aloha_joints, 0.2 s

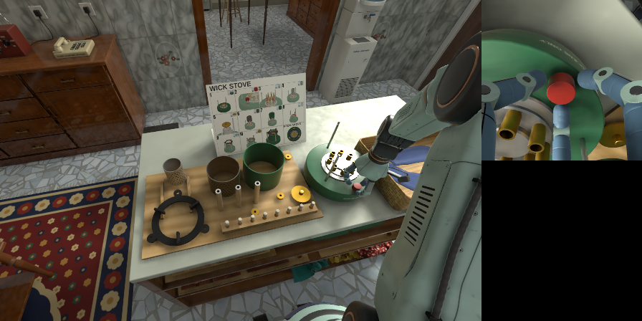R joints 37 31 107 7 37 -143, 368 -294 903, -1 0 -100, -18 98 0, 36, tips 0 -26 147, 22 13 147, -22 13 146. Torso joints 287. Base. Head -12 50. Camera 47 194 1534, 63 -13 -77, -21 -98 0
[0.650, 0.545, 1.866, 0.117, 0.640, -2.496, 0.25, 0.000, -0.026, 0.147, 0.022, 0.013, 0.147, -0.022, 0.013, 0.146, 0.287, 0.000, 0.000, 0.000, -0.211, 0.872]

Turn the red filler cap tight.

[0.651, 0.546, 1.865, 0.121, 0.642, -2.871, 0.18, 0.000, -0.020, 0.147, 0.017, 0.010, 0.147, -0.018, 0.011, 0.147, 0.287, 0.000, 0.000, 0.000, -0.212, 0.871]
